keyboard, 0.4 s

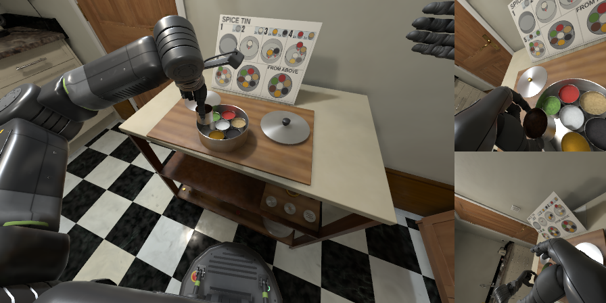R 322 49 266, -99 -11 5, 2 27 96, 96, tips 15 -12 123, 21 106 124, 4 106 125, -13 107 122, -28 104 102. L -85 294 395, 0 100 0, 17 0 -99, 31, tips 15 -14 124, 15 -75 125, 6 -45 63, -10 -42 56, -22 -42 51. Camera 429, -1 79 61, 100 2 0

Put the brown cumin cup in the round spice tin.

L> a1 f29 x15
